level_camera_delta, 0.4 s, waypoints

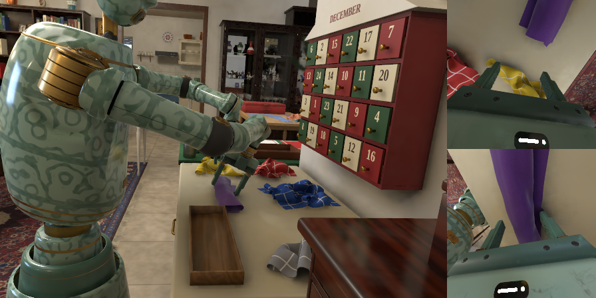R 28 337 979, -40 91 -6, 91 40 11, 74. L 35 301 1162, 0 100 -1, -99 0 -10, 84. Base. Camera 1118, 1 21 98, 100 -6 0

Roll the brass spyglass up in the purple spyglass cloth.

R500499501503500483503 L500500500 B500500500
